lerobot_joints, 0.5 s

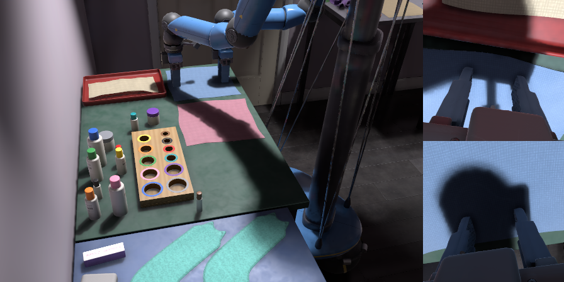R joints -31 -6 97 0 -91 -4, 352 -50 820, 0 1 -100, 57 -82 -1, 49. L joints -20 17 70 0 -87 55, 507 58 820, 0 0 -100, 57 -82 -1, 49. Torso joints 772. Base. Camera -160 1284 1565, 31 -74 -60, -92 -39 1
{"right_j1.pos": -31.1, "right_j2.pos": -5.9, "right_j3.pos": 97.5, "right_j4.pos": 0.4, "right_j5.pos": -91.4, "right_j6.pos": -3.8, "right_grip.pos": 52, "left_j1.pos": -20.3, "left_j2.pos": 17.0, "left_j3.pos": 69.6, "left_j4.pos": -0.2, "left_j5.pos": -86.8, "left_j6.pos": 55.2, "left_grip.pos": 52, "t1.pos": 771.7, "forward.pos": 0.0, "left.pos": 0.0, "turn_left.pos": 0.0}

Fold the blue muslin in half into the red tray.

{"right_j1.pos": -31.2, "right_j2.pos": -5.7, "right_j3.pos": 96.4, "right_j4.pos": 0.3, "right_j5.pos": -90.6, "right_j6.pos": -3.5, "right_grip.pos": 52, "left_j1.pos": -20.5, "left_j2.pos": 17.0, "left_j3.pos": 68.7, "left_j4.pos": -0.4, "left_j5.pos": -85.6, "left_j6.pos": 55.0, "left_grip.pos": 52, "t1.pos": 771.7, "forward.pos": -0.2, "left.pos": 0.1, "turn_left.pos": 0.0}
